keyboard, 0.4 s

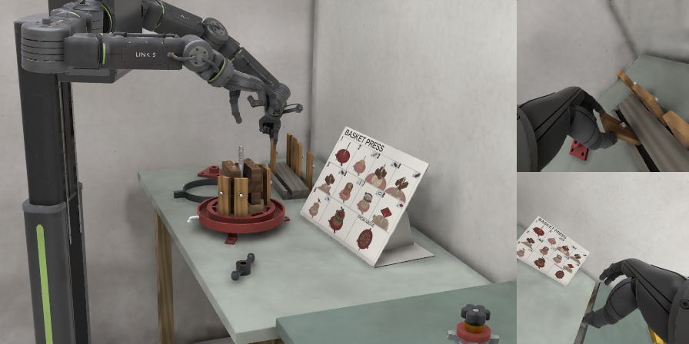R -7 397 1655, 22 96 16, 92 -26 29, 59, tips 12 4 105, 20 75 105, 6 75 106, -9 34 55, -18 33 50. L 56 708 2553, 0 100 0, 23 0 -97, 21, tips 13 -15 104, 13 -62 105, 6 -36 61, -8 -34 54, -18 -33 49. Base. Camera 847, 0 31 95, 100 -1 0

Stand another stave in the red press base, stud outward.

L> r35 e1 x15 thumb 0 -2 0 index 0 3 0 middle 0 0 -3 ring -1 0 -2 little 1 0 -2
